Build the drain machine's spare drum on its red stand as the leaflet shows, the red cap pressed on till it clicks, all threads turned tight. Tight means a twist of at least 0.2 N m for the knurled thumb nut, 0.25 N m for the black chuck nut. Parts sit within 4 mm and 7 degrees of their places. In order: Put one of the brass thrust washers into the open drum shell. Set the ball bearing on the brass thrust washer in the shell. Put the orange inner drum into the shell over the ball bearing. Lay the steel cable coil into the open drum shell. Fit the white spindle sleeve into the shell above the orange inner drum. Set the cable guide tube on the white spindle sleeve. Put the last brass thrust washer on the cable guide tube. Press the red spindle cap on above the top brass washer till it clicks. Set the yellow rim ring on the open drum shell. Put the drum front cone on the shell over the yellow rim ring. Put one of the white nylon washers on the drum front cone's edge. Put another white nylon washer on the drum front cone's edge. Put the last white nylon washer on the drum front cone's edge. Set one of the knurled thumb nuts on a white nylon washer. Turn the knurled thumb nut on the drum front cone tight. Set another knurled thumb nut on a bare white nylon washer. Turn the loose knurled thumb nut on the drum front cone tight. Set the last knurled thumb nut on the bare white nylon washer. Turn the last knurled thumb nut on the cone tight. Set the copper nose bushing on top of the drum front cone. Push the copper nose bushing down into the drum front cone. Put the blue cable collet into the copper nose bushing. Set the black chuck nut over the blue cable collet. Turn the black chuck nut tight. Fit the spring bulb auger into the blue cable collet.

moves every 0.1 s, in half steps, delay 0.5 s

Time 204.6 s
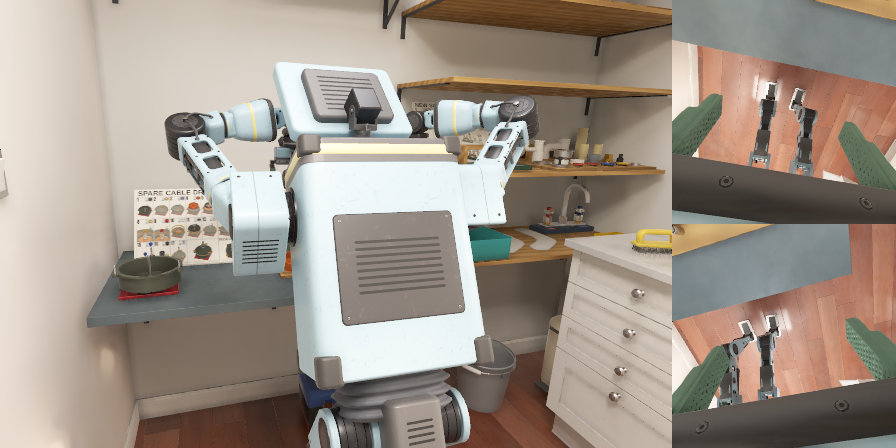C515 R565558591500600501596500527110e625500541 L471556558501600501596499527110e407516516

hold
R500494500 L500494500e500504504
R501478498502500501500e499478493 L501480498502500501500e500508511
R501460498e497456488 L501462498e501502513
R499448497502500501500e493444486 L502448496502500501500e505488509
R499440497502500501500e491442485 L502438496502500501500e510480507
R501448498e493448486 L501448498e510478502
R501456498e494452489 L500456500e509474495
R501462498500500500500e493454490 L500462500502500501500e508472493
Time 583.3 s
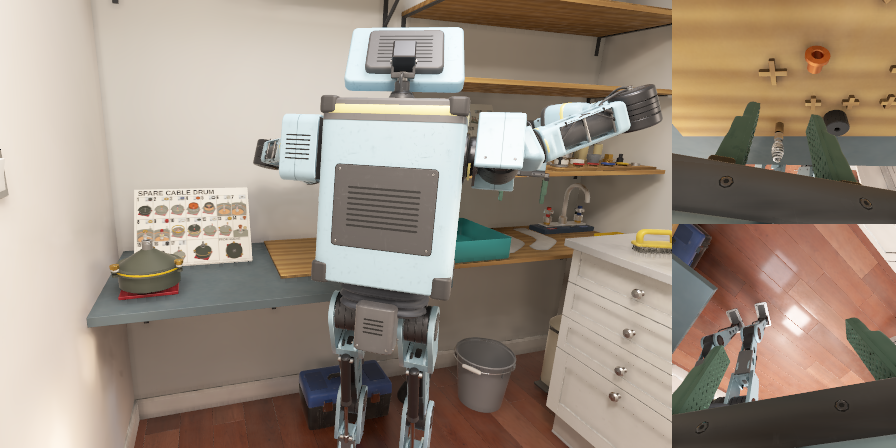C515 R650563578500600501595500468110e679492508 L501610652505594465600496505045e442535620

L512530520492494501500
L506528511498498500500
L501516504
hold
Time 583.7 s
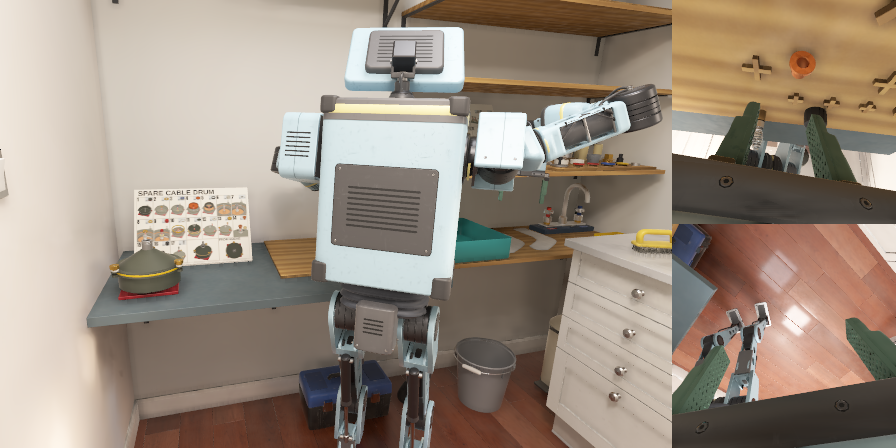C515 R650563578500600501595500468110e679492508 L505613657512583446598498518045e457542625

L498500502
hold
hold
L501512494
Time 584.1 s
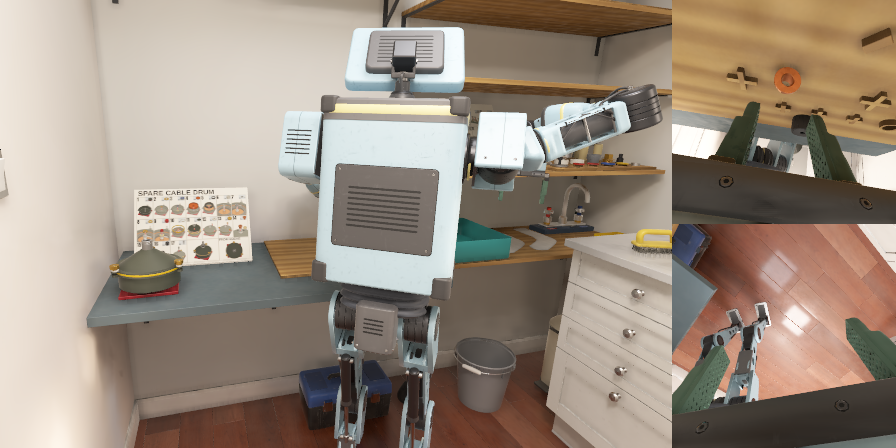C515 R650563578500600501595500468110e679492508 L508619660514580441598499522045e470548627

L504526487
L505536481
L505540479e497514496
L502542486e505514495
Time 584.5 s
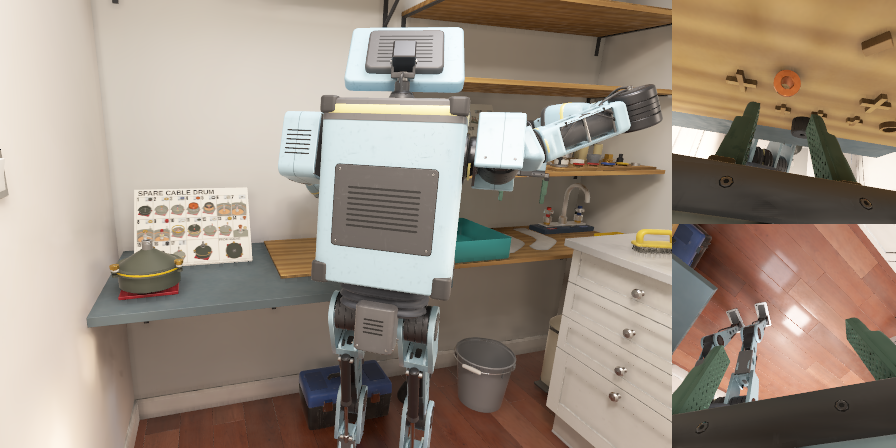C515 R650563578500600501595500468110e679492508 L508620660514580441598499522045e471548627

L503538491
L502530498
L500520500
L500510500
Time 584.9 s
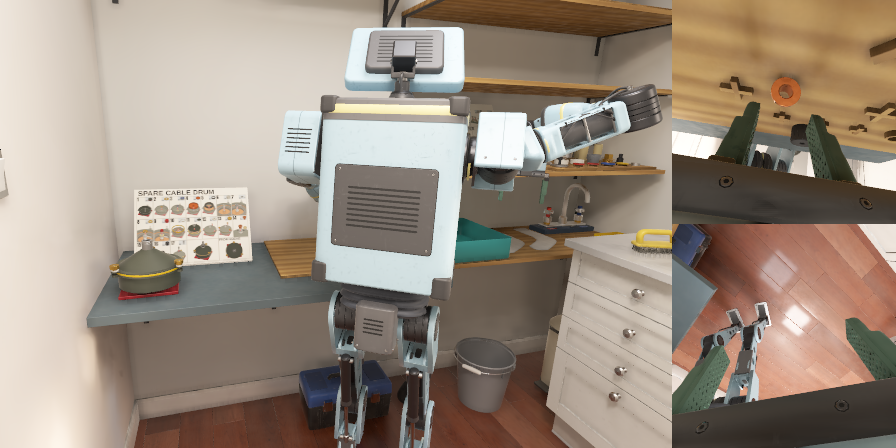C515 R650563578500600501595500468110e679492508 L509625657514580441598499522045e471551626

hold
hold
L500500500500500500472
hold
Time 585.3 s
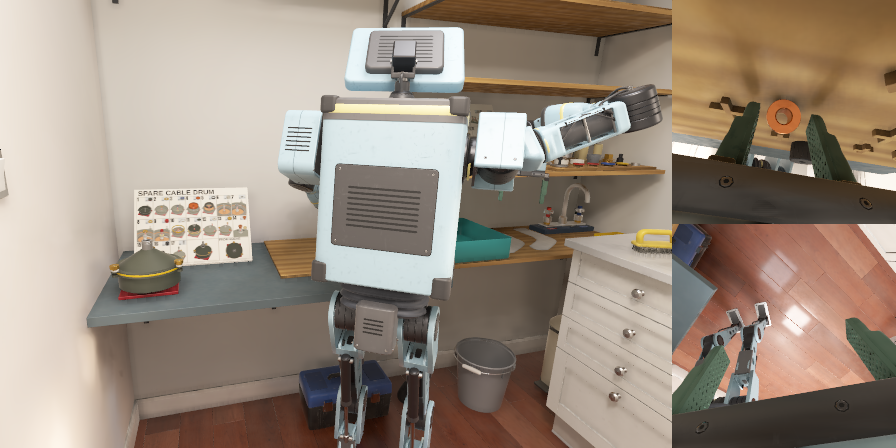C515 R650563578500600501595500468110e679492508 L509633656514580441598499522045e473554625

hold
hold
hold
hold
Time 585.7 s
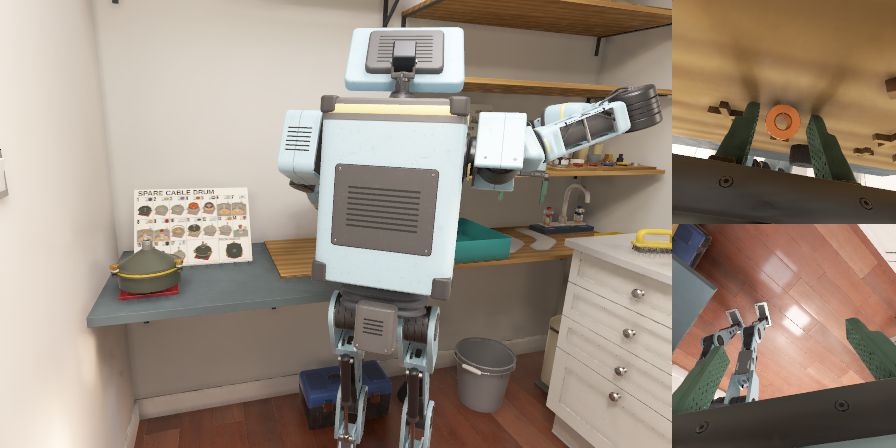C515 R650563578500600501595500468110e679492508 L509634656514580441598499522045e474555625

L500482500
L500460500
L500436500
L500418498
L500400498e454444506
L498392498498498500500e458438505
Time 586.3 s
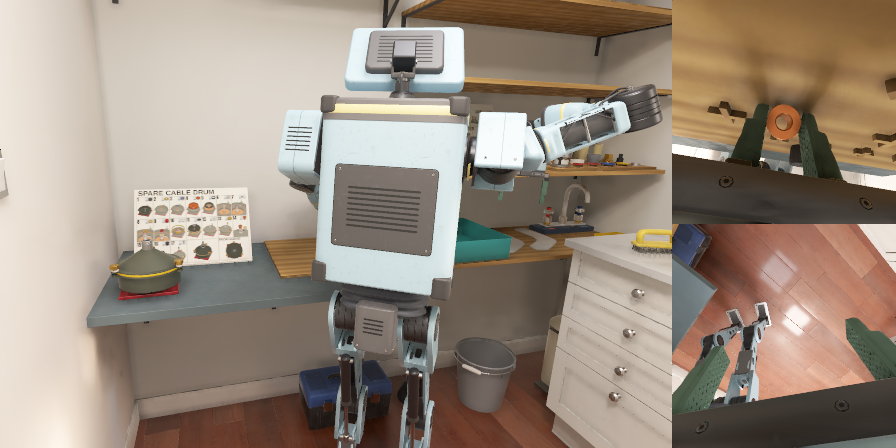C515 R650563578500600501595500468110e679492508 L509634656514580441598499522030e474555625

L495392497501490508500
L486396492504482513500
L464406480507478517500
L441424465505476519500
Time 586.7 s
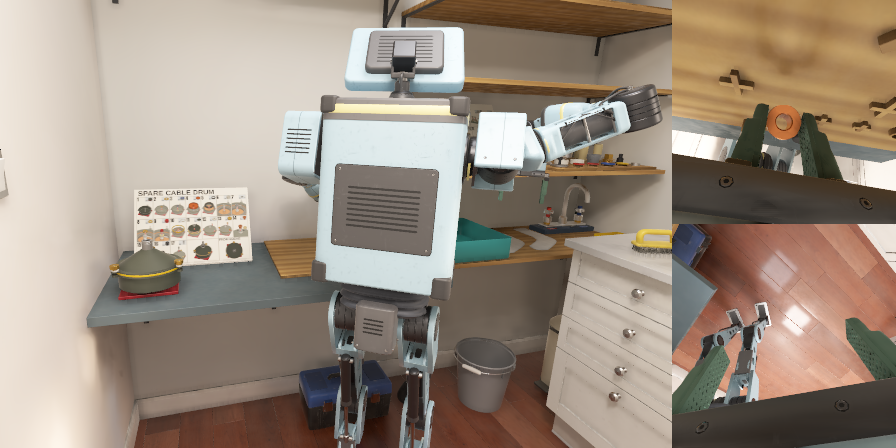C515 R650563578500600501595500468110e679492508 L509621656513580442598499522030e465548626

L424452456506474521500
L417476453508474523500
L415492452508474523500e418478445
L417496451508474523500
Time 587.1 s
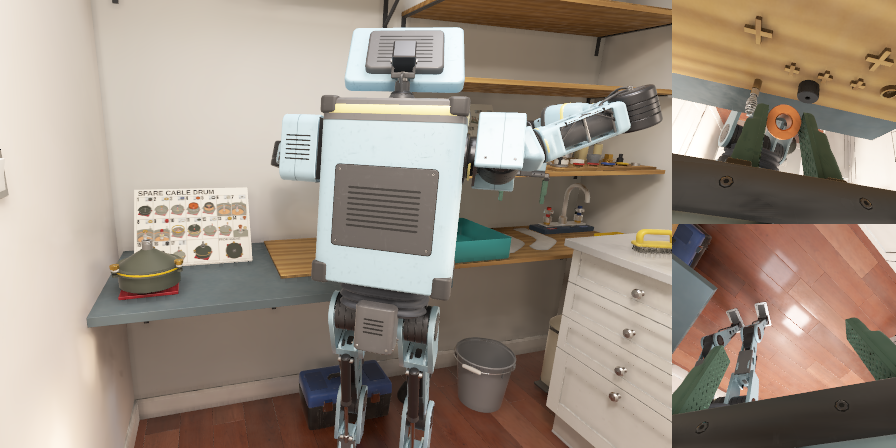C515 R650563578500600501595500468110e679492508 L508598655513582445596504528030e455535626

L421498455508474523500
L422498457508474523500
L424498458508472521500
L426498458508472523500
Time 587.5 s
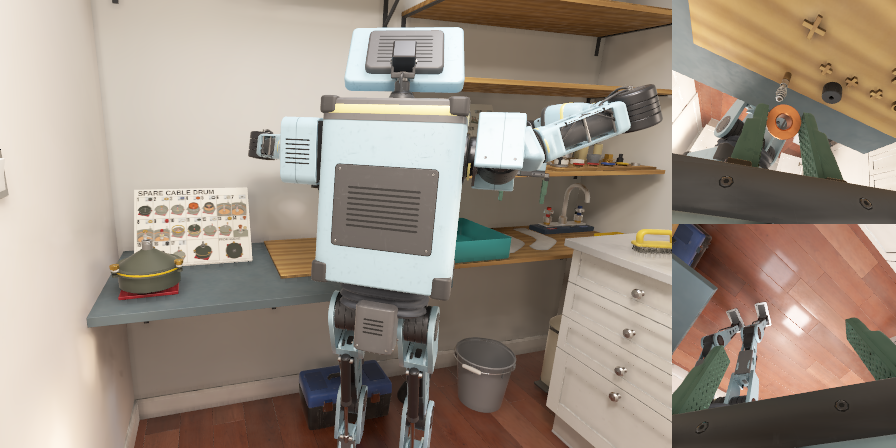C515 R650563578500600501595500468110e679492508 L492587646510587452587516547030e435527617

L426498458508474523500
L426498460508474523500
L428496459508474523500
L428496459508474523500
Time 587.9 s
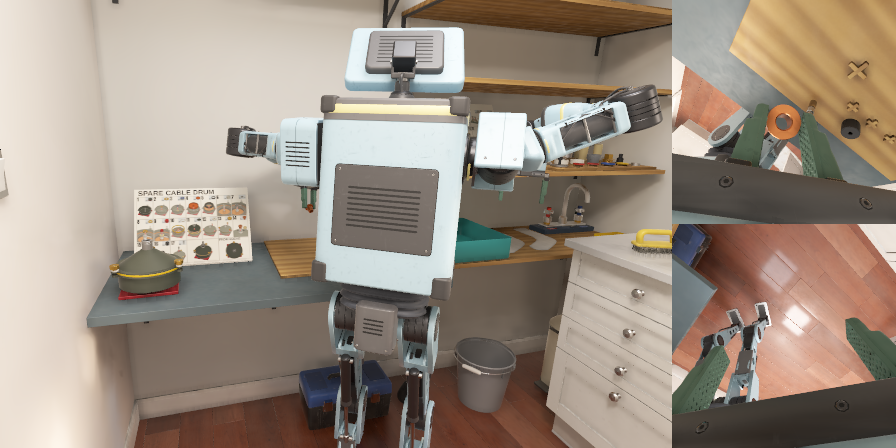C515 R650563578500600501595500468110e679492508 L475586636503591459572526564030e420525604

L428498459508474523500
L428498459508474523500
L428496459508474523500
L428496459508474523500
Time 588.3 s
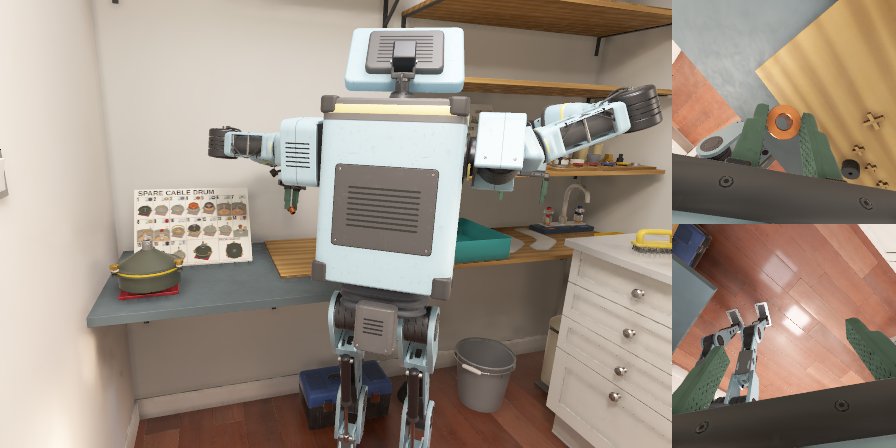C515 R650563578500600501595500468110e679492508 L458586627495594465552532579030e410525589

L428498458508474523500e484510432
L428498458510472523500e488508431
L426496458510472523500e490494431
L424496456508474523500e493478434
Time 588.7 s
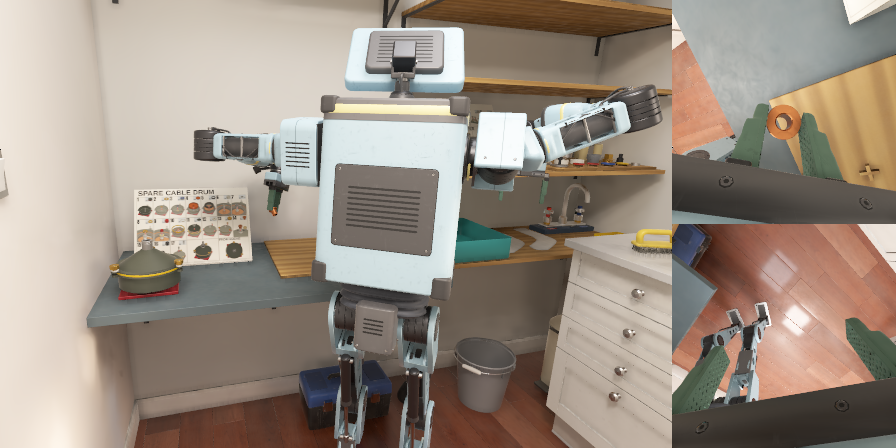C515 R650563578500600501595500468110e679492508 L443585618486594469529533590030e403526575

L421496455508474523500e497462436
L421496453508474523500e502448439
L419496453508474523500e504450442
L417494451510474523500
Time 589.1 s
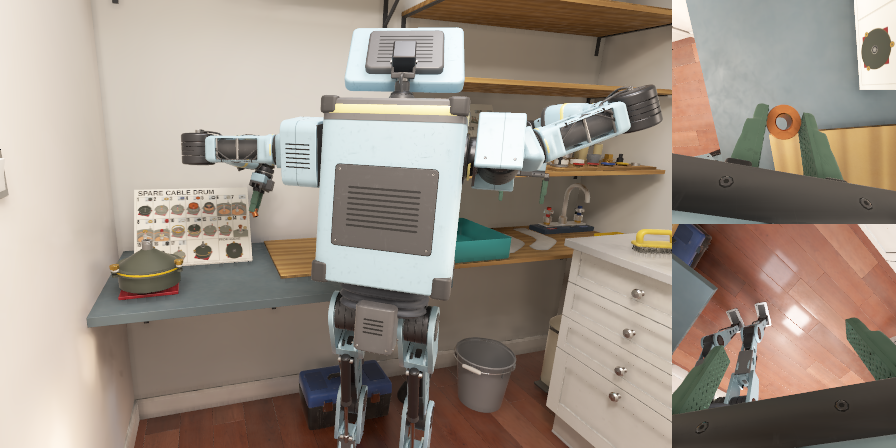C515 R650563578500600501595500468110e679492508 L427585609476593472505530595030e399527559

L412494448510472523500
L407496445508472523500
L405494443508474523500
L405494441508476521500e515488447
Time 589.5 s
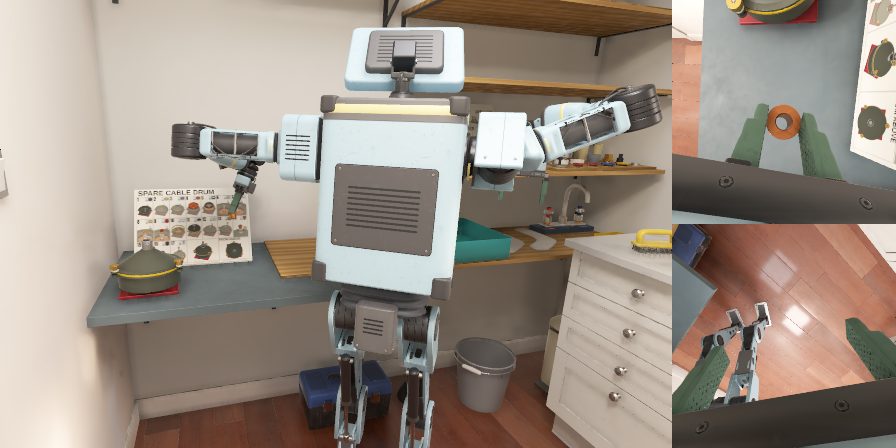C515 R650564578500600500595500468110e679492508 L410584599466590472481523595030e399520545

L405494441507480519500e516492451
L405496443505484515500e515494457
L405502443503492508500
L410512446
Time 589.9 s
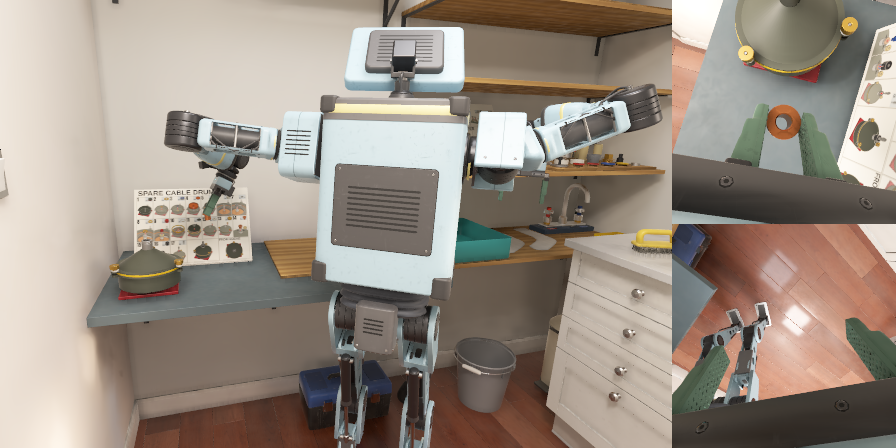C515 R650563578500600501595500468110e679492508 L391583588457585470459511590030e400513533

L428530456
L448544470
L473544486
L491534497
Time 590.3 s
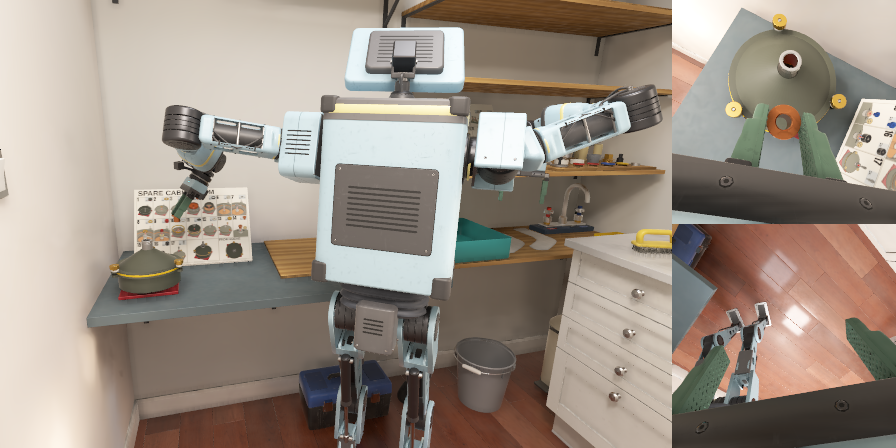C515 R650563578500600501595500468110e679492508 L370581576451580467444500583030e404511522

L500518500
hold
hold
L500500500
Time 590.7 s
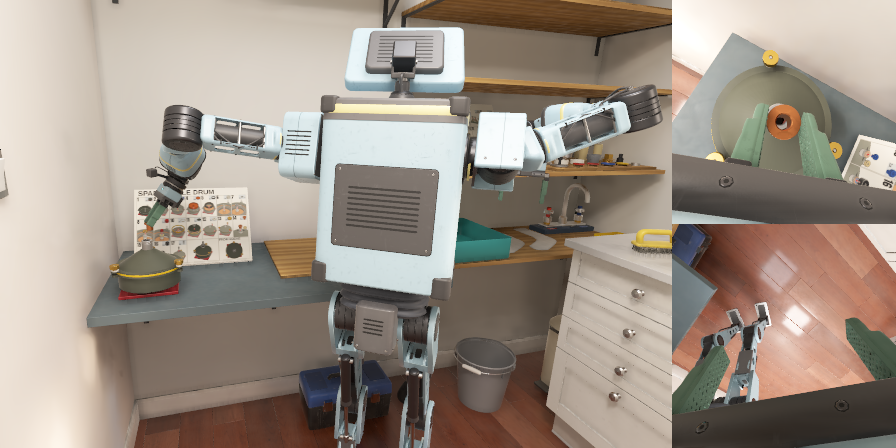C515 R650563578500600501595500468110e679492508 L354587566451580467443499582030e405512518

hold
L500502498
L499504496
L499506494
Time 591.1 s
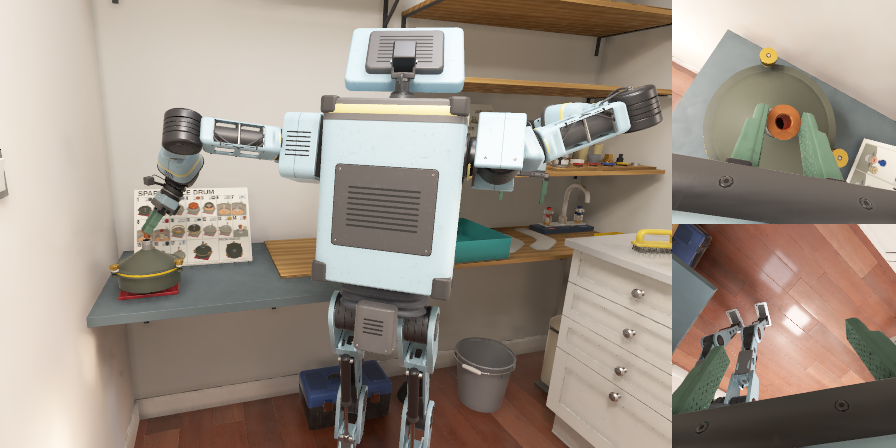C515 R650563578500600501595500468110e679492508 L353592565450580467444499583030e404513519

L499508496
L500510500
L500510502
L500508502
L500500500
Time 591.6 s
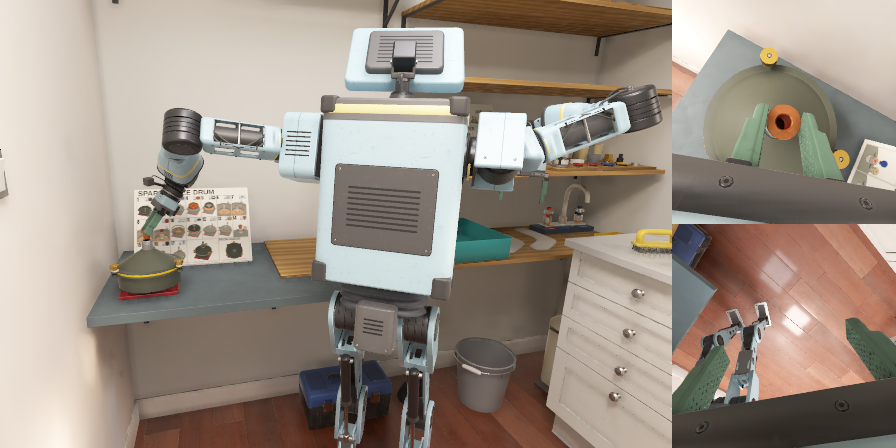C515 R650563578500600501595500468110e679492508 L352593565450580467444499583030e404513519

hold
hold
hold
hold
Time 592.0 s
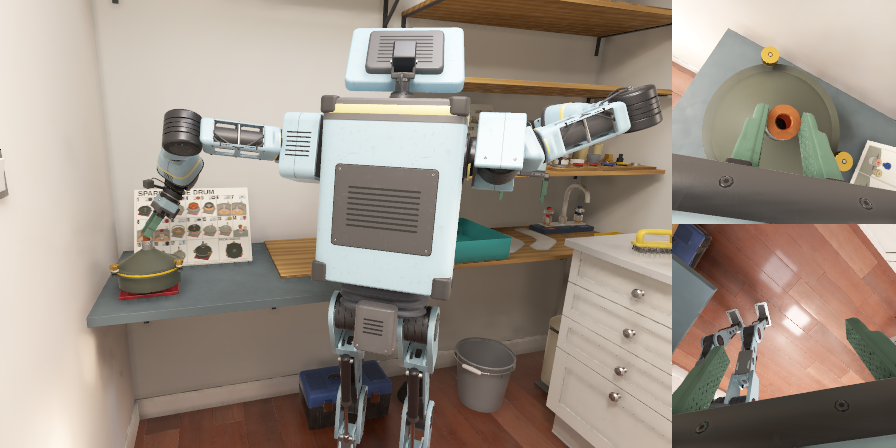C515 R650563578500600501595500468110e679492508 L352594564450580467443499582030e404514519

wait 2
L502500500
hold
L502504500498500500500
L502508500
L502512500500500500500
L502516500
L498500500500500500500
